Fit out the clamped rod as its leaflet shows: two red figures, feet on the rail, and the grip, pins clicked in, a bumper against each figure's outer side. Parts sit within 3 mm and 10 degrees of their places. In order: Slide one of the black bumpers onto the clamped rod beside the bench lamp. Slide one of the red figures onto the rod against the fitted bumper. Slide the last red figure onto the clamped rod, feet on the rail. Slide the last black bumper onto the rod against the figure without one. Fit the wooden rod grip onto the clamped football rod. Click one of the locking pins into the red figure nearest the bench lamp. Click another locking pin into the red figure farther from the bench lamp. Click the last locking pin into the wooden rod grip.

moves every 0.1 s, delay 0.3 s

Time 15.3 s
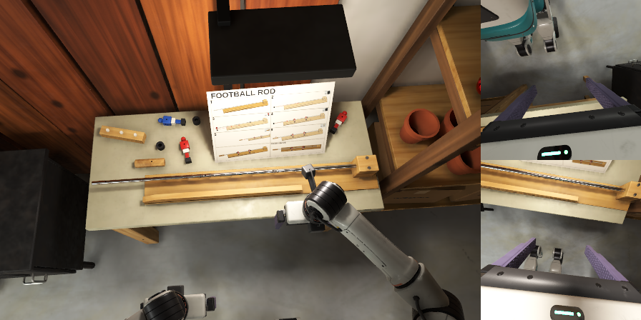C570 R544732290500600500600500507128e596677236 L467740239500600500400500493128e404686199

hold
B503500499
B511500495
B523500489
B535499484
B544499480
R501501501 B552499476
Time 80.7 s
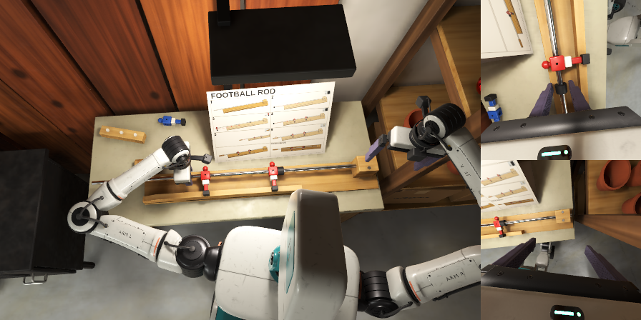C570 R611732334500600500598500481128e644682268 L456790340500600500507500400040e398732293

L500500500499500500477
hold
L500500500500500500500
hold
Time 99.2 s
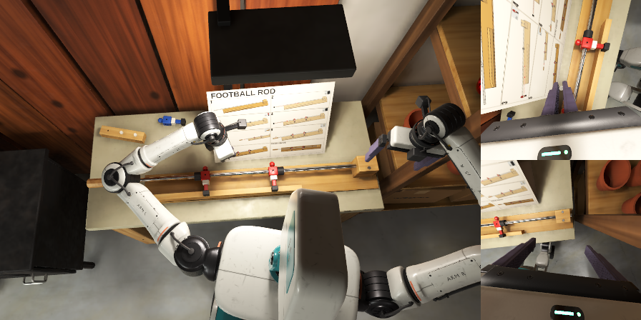C570 R611732334500600500598500481128e645681268 L497771356522597509537500407011e418735324

L549501485500512499500
L532508490500508499500
L515515496500504499500
L504511499
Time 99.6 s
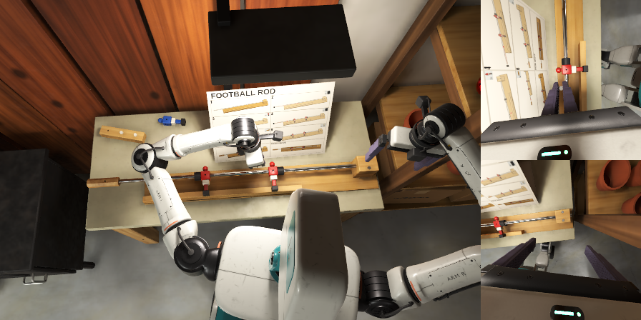C570 R611732334500600500598500481128e645681268 L522770348523597504515500401011e438735338

L501504500
hold
hold
hold
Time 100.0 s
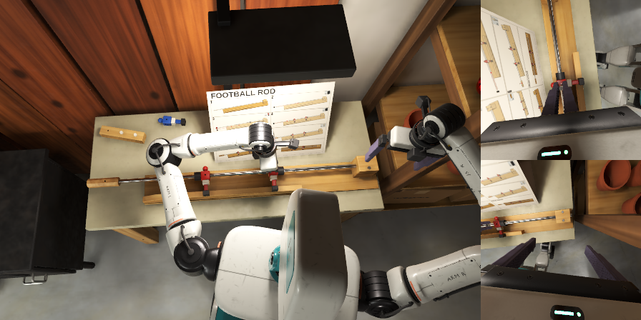C570 R611732334500600500598500481128e645681268 L531775345524597502507500400011e445737341

hold
L501505500
L503509500500500501500
L503510500
L501509501
L500510500
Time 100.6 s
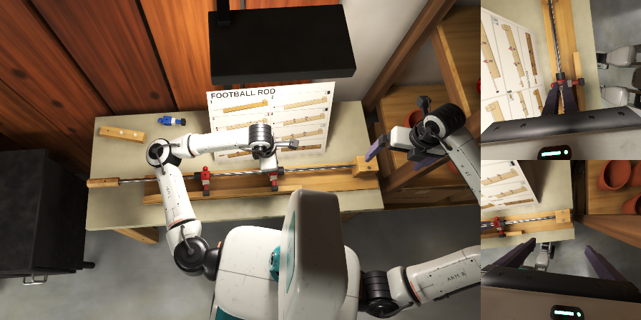C570 R611732334500600500598500481128e645681268 L532776345524597502507500400011e445737341

L500509500
L500505500
hold
hold
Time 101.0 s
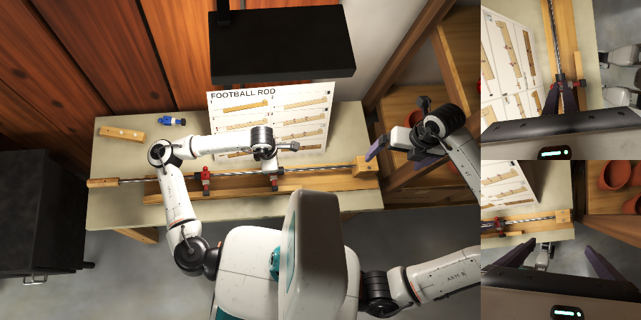C570 R611732334500600500598500481128e645681268 L532780345524597502507500400011e446739341

L500505500
L500508500
L500509500
L500510500
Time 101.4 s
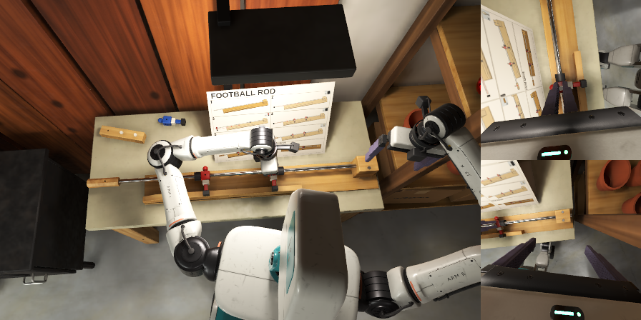C570 R611732334500600500598500481128e645681268 L532781345524597502507500400011e445740340

L500512500
L499514500
hold
L499507500500501500500
